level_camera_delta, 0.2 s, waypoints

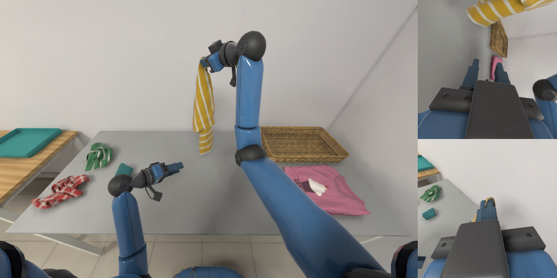R -16 141 605, -58 32 75, 65 -38 66, 2. L -139 517 378, 70 38 60, 53 -84 -8, 36. Base. Head 0 42. Camera 1601, 0 67 74, 100 0 0

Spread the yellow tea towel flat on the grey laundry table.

R496508514489522508498 L504512502523496527500 B500500500 E500501
